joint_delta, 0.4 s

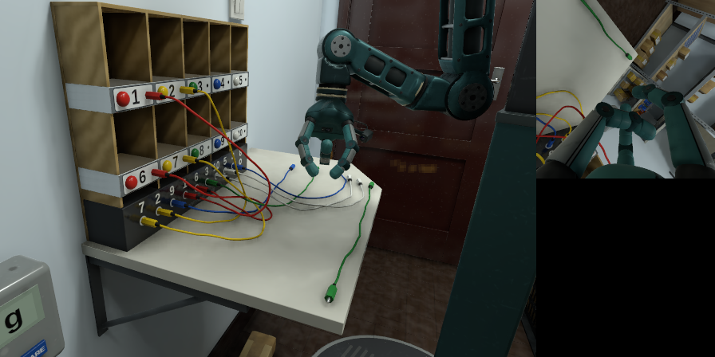R joints -40 -18 132 9 -112 -79, 157 224 146, -38 64 -67, -36 56 75, 30, tips 0 30 106, 17 10 152, -17 10 152. Torso joints 759. Base. Camera -150 751 353, 60 -72 -35, -76 -65 4

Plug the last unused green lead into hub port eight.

R202553338422530805501t500500500i500500500m500500500 B500500500
